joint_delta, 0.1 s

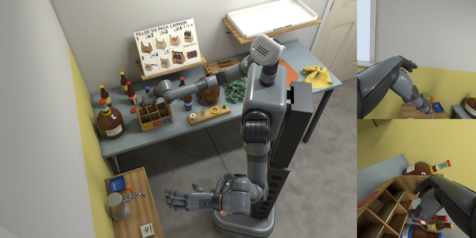R joints 33 24 -35 68 17 -42 -4, 722 -194 172, 27 -29 -92, 81 58 6, 44, tips 17 17 124, 26 77 125, 6 77 124, -13 40 67. L joints -11 19 79 141 83 -87 31, 312 514 554, 70 -46 -55, -69 -64 -34, 96, tips 17 13 122, 29 -106 123, 6 -107 125, -18 -107 121. Torso joints 855. Base. Camera 153 973 1565, 19 -61 -77, -97 -24 -6

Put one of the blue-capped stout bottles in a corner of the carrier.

R506560530541600495443501t500500500i500500500m500500500r500500499 B500500500
